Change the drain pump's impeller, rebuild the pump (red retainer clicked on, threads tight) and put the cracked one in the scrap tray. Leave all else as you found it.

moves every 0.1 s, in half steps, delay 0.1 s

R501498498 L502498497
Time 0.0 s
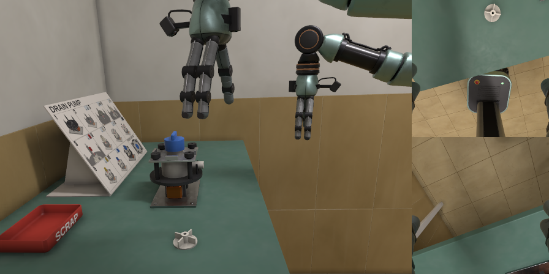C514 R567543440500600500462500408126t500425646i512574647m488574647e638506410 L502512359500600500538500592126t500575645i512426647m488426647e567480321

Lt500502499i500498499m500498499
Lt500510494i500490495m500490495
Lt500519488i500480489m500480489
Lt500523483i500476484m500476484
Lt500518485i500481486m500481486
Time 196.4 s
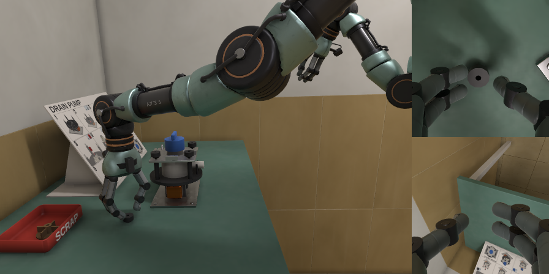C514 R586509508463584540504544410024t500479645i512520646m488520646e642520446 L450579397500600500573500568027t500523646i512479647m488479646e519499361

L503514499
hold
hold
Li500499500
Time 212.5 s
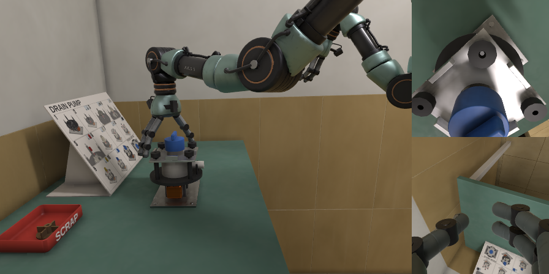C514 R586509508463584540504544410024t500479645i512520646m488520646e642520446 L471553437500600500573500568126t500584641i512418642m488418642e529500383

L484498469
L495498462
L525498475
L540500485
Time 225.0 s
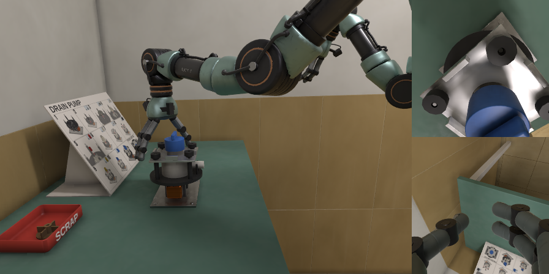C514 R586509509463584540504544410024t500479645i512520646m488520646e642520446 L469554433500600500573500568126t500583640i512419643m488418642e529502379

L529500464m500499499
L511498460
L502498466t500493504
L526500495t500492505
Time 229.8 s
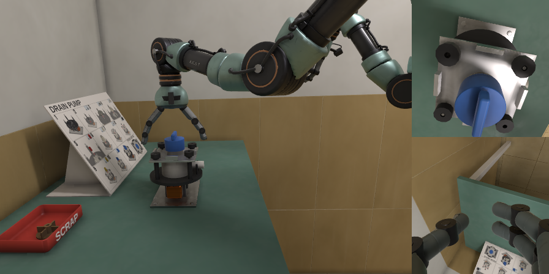C514 R586509508463584540504544410024t500479645i512520646m488520646e642520446 L475547438500600500600500502126t500583640i512418641m488418642e532502383

L523498498500582500500
L523498498500582500500
L522498499500574500500
L514498500500546500500
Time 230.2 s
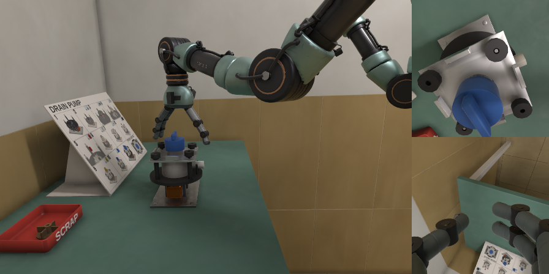C514 R586509508463584540504544410024t500479645i512520646m488520646e642520446 L480547438500600500582500442126t500583640i512418641m488418642e535505382

L506498499500516500500
hold
hold
L501510498500498500500
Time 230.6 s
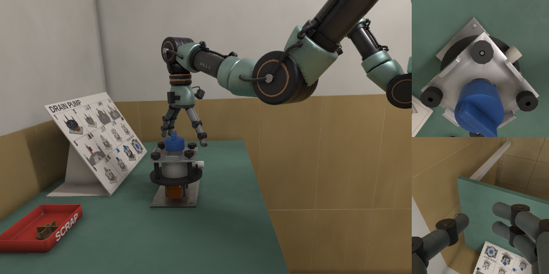C514 R586509508463584540504544410024t500479645i512520646m488520646e642520446 L481547438500600500568500426126t500583640i512418641m488418642e536505382

L500522496
L500524493
L491516495499500502500
L478508505
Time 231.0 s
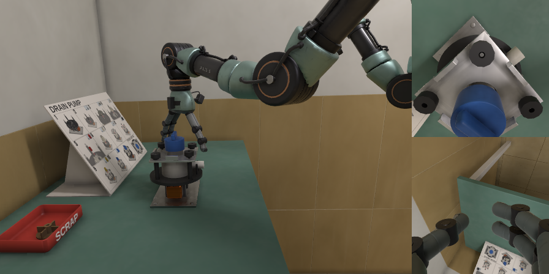C514 R586509508463584540504544410024t500479645i512520646m488520646e642520446 L481551437500600500568500427126t500583640i512418641m488418642e537506381

L467502512
L475500491
L486498466
L480498460
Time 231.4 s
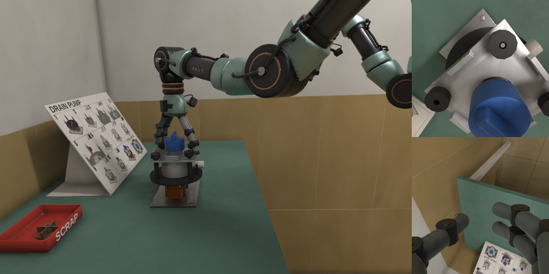C514 R586509508463584540504544410024t500479645i512520646m488520646e642520446 L476553438500600500568500427126t500584640i512418641m488418642e533503383

L465498469
L457496490t500495503
L466498502t500492505
L497498475t500490506
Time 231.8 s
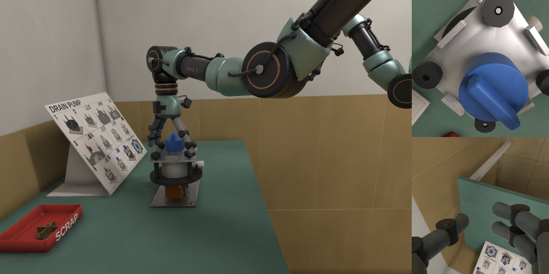C514 R587508507463584540504544410024t500479645i512520646m488520646e642520446 L471552432500600499569500428126t500591636i512418641m488418642e530502380

L535498444t500489506
L551498468t500496502
L551496513t500501499
L559498541t500503498i500507504
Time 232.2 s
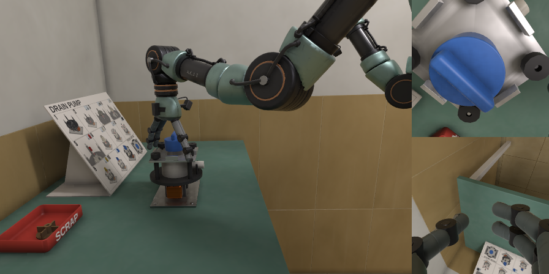C514 R586509508463584540504544410024t500479645i512520646m488520646e642520446 L473553426499600500569501428126t500580642i512411638m488418642e532507372

L555500544i500513508
L517500553i500514508
L471498548t500501500i500506503m500512507
L462496512i500501500
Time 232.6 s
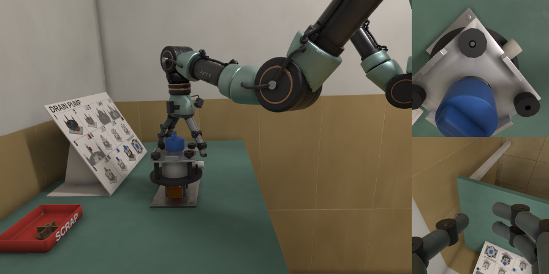C514 R586509508463584540504544410024t500479645i512520646m488520646e642520446 L480553435499600500569500428126t500583640i512418642m488412639e537507380

L477500472i500498499m500502501
L478500463i500497499
L466498472
L460496492t500494504m500499500
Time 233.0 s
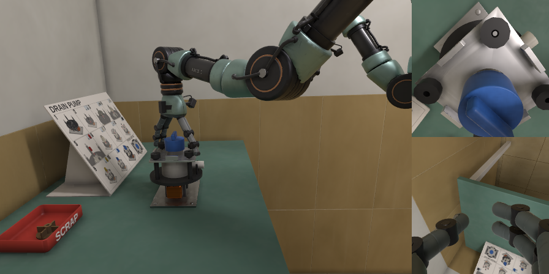C514 R587509508463584540504544410024t500479645i512520646m488520646e642520446 L475553434500600499569499428126t500589638i512418642m488418642e532504380

L469498504t500491505
L499498476t500489506
L534498446502500501500t500489505
L551498468t500496502
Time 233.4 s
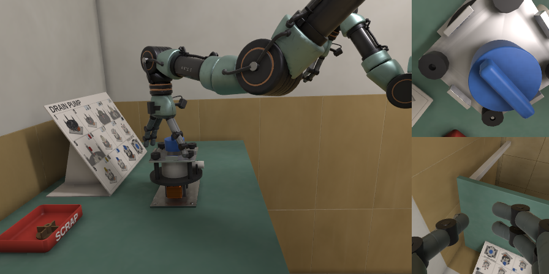C514 R586509508463584540504544410024t500479645i512520646m488520646e642520446 L469553430500600499568500427126t500584640i512417642m488417642e529502378

L551498513t500502499i500501500
L557500540i500508504
L554500545i500514508
L517498553t500502499i500515508
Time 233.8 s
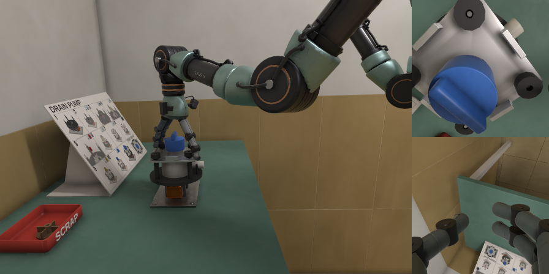C514 R586509507463584540504544410024t500479645i512520646m488520646e642520446 L478553430498600500570501429126t500582641i512408636m488413640e536508375

L471498548i500506503m500512507
L462496512i500499500
L478500470m500502501
L479500461i500497499
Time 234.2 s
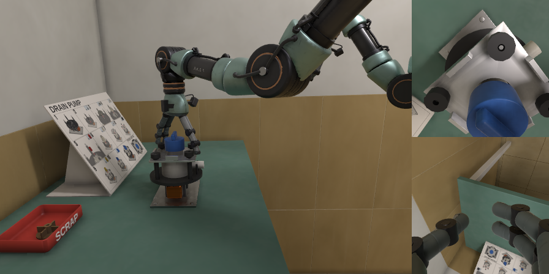C514 R587509508463584540504544410024t500479645i512520646m488520646e642520446 L476552438500600500569500427126t500583641i512420643m488418642e533503383

L466498472i500499499m500499499
L459496494t500494503
L469496504t500492505
L499496476t500490506
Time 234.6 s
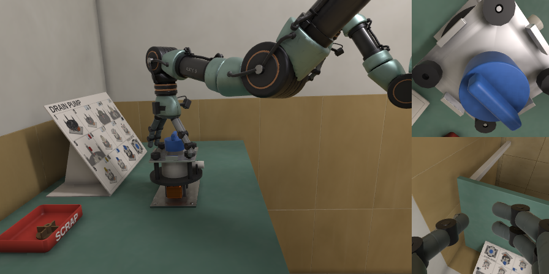C514 R587508507463584540504544410024t500479645i512520646m488520646e642520446 L471553432500600499569499428126t500591636i512418642m488418642e529502380

L532498445t500489506
L551500468t500496502
L551498513t500501499
L559498541t500503498i500507504
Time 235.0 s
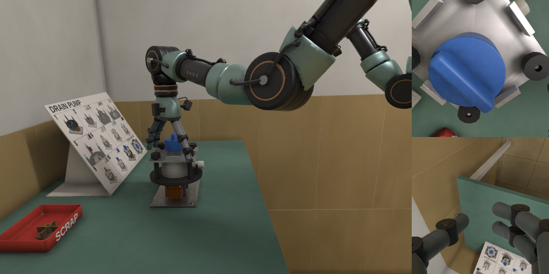C514 R586509508463584540504544410024t500479645i512520646m488520646e642520446 L473553426499600500569501428126t500580642i512411638m488417642e532507372

L558498543i500514508
L536498544i500515508
L507496535t500501500i500507504m500513508
L491496518i500501500m500512506
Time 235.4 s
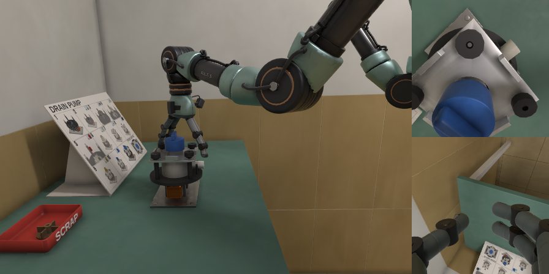C514 R586509508463584540504544410024t500479645i512520646m488520646e642520446 L482553434500600500569500428126t500583640i512418642m488410638e538508379

Li500497499m500504502
Lm500500499
Li500498499
L499496502m500498499
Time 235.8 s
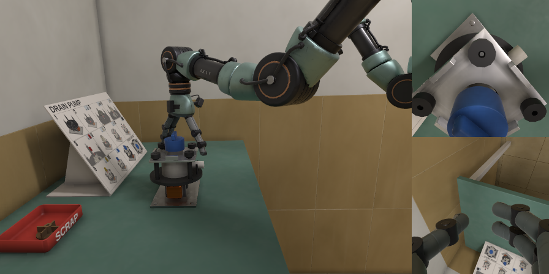C514 R586509508463584540504544410024t500479645i512520646m488520646e642520446 L481553437500600500568500427126t500584641i512418642m488420643e537506381

L484496511
L468498513
L473500490
L484500464
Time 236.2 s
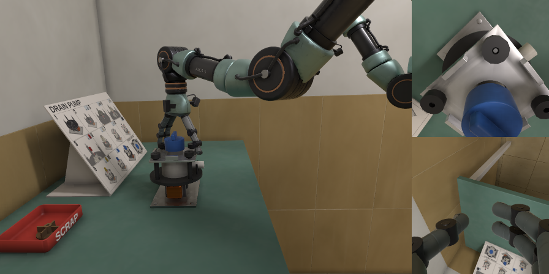C514 R587509508463584540504544410024t500479645i512520646m488520646e642520446 L477552439500600500568500427126t500584641i512418642m488418641e534503383

L480500460
L465498469
L459496491t500494503
L466498502t500491504
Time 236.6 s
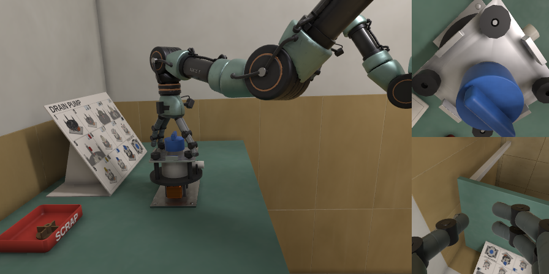C514 R587509508463584540504544410024t500479645i512520646m488520646e642520446 L473553433500600500569500428126t500590637i512418642m488418641e531503379

L499498476t500489506
L535500444t500490506
L551500468t500496502
L550496514t500501499
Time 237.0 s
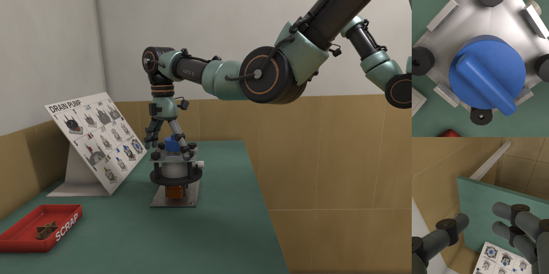C514 R586509508463584539504544410024t500479645i512520646m488520646e642520446 L472553427500600500568500427126t500581642i512417641m488418641e531506373

L559498541t500503498
L555500544i500513507
L517500553i500514508
L471498548t500501500i500506503m500512507
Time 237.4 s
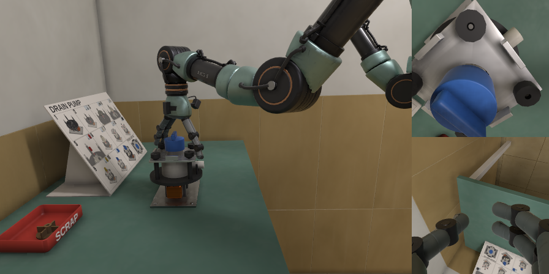C514 R585509508463584540504544410024t500479645i512520646m488520646e642520446 L480553432499600501570501429126t500582641i512414640m488407636e537508377

L462496512i500500501
L477498472i500498499m500502501
L479500461i500498499
L464498471
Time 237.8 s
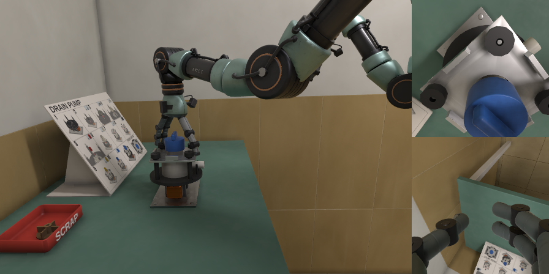C514 R587509508463584539504544410024t500479645i512520646m488520646e642520446 L476553437501600500569499428126t500585640i512419643m488418642e533503381

L459496494t500494503
L467496503t500492505m500499500
L499498476t500490506
L535500444t500489506
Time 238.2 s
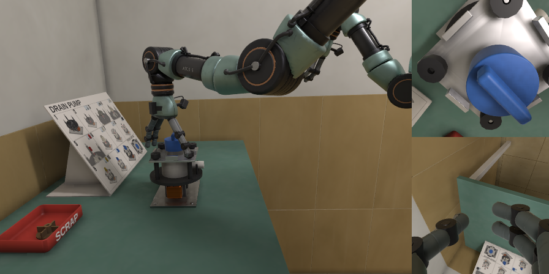C514 R586509507463584540504544410024t500479645i512520646m488520646e642520446 L469553432500600500569500427126t500589637i512418642m488418642e528500380

L551500468t500496502
L550496514t500501499
L559498541i500507504
L557498545t500503499i500513508
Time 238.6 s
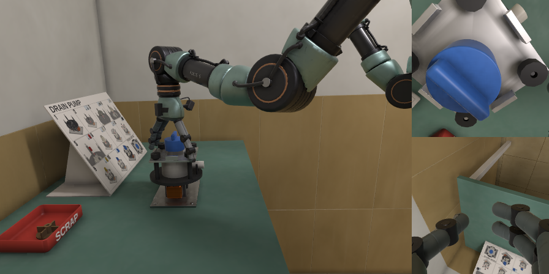C514 R586508507463584540504544410024t500479645i512520646m488520646e642520446 L475553428499600500570501428126t500581642i512407635m488417642e534508374

L517498553i500515508m500505502
L471498550i500507503m500513507
L462496512i500500499
L478500470m500502501
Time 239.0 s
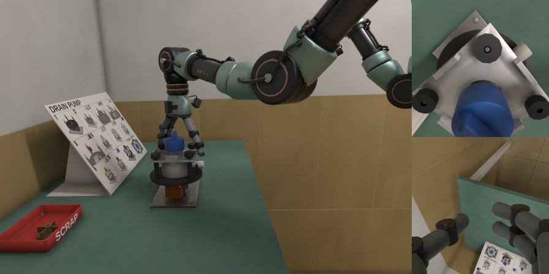C514 R587509508463584540504544410024t500479645i512520646m488520646e642520446 L478553438500600500569500428126t500584641i512421643m488417641e534504383

L478500463i500497499m500499500
L466498472
L459496494t500494503i500499500
L466498505t500492504
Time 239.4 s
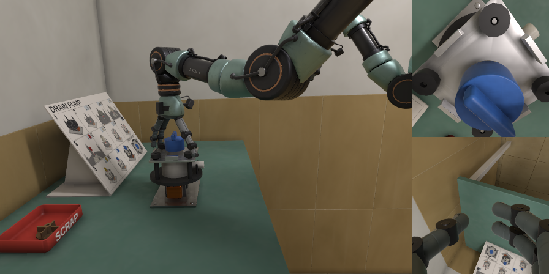C514 R587509508463584540504544410024t500479645i512520646m488520646e642520446 L473553433500600499569499428126t500590637i512418642m488418642e531503379

L499498476t500490505
L534498446t500490505
L549498469t500496502
L551496513t500501500
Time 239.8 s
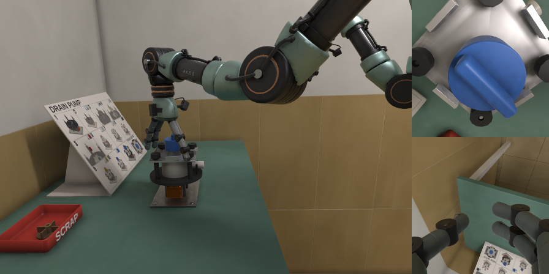C514 R586509508463584539504544410024t500479645i512520646m488520646e642520446 L472553427500600500568500427126t500582641i512417642m488417642e531506374

L559498541t500503499i500507504
L558500543i500514508
L535500543i500515507m500505502
L504498531i500506503m500513507
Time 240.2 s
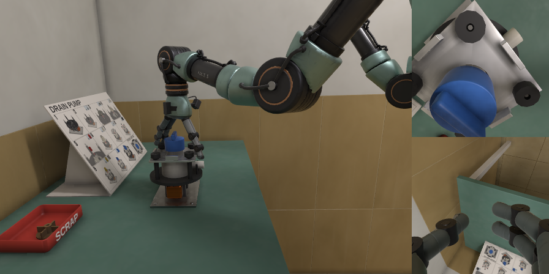C514 R585509508463584540504544410024t500479645i512520646m488520646e642520446 L480553432499600501570501429126t500583641i512414640m488406636e537509377

L492496516i500499500m500511506
Li500497499m500503502
Li500498499m500499500
L498498499
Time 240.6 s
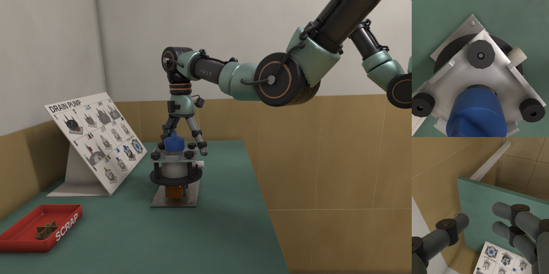C514 R587509508463584540504544410024t500479645i512520646m488520646e642520446 L481553437500600500569500427126t500583641i512419642m488420643e537506381

hold
L499496502
L484496511
L468498513
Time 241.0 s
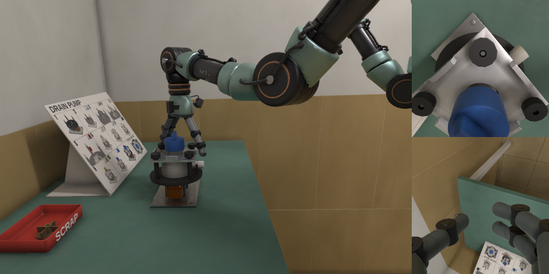C514 R586509508463584540504544410024t500479645i512520646m488520646e642520446 L480553437500600500568500427126t500583641i512418642m488418642e536506381

L473500490
L486500466
L480498460
L464498466t500499500
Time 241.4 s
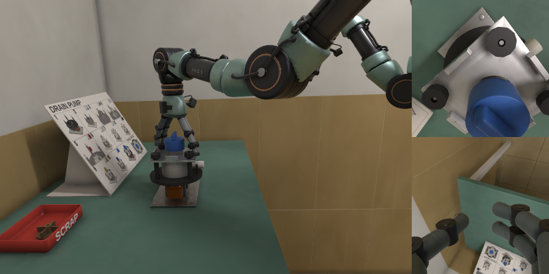C514 R586509509463584540504544410024t500479645i512520646m488520646e642520446 L476553437501600500569500428126t500584640i512418642m488418642e533503381

L458498488
L466498502t500492505
L497498475t500489506
L535500444t500489506
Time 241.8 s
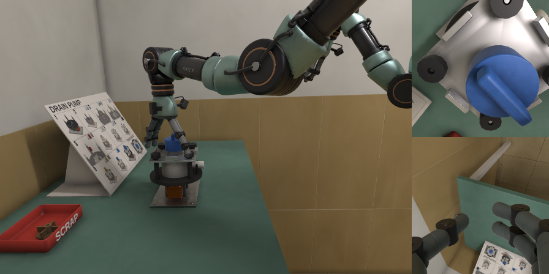C514 R586509507463584540504544410024t500479645i512520646m488520646e642520446 L469553432500600500569500427126t500590637i512418642m488418642e528500380

L553500467t500495503
L550496514t500501500
L559498541t500503498
L555500544i500513507
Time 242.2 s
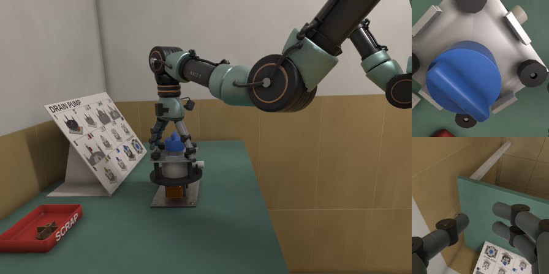C514 R586509507463584540504544410024t500479645i512520646m488520646e642520446 L476553428499600500570501428126t500581642i512407635m488418642e534508374

L517500553i500514508
L471498548t500501500i500506503m500513506
L463496510i500500501m500507503
L477498472i500498499m500502501
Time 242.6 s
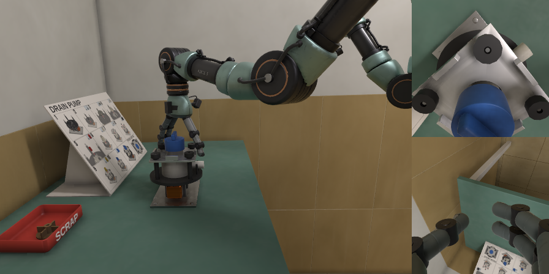C514 R587509508463584540504544410024t500479645i512520646m488520646e642520446 L478553438500600500569500428126t500583640i512420643m488416641e534504382

L479500461i500498499m500499500
L464498471t500498501
L459496494t500494503
L469498504t500491505
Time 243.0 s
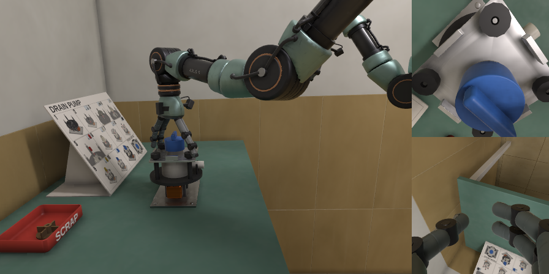C514 R587509508463584540504544410024t500479645i512520646m488520646e642520446 L473553433500600499569499428126t500590637i512418642m488418642e531503379

L500498474t500489506
L535498444t500489506
L549498469t500496502
L550496514t500502499
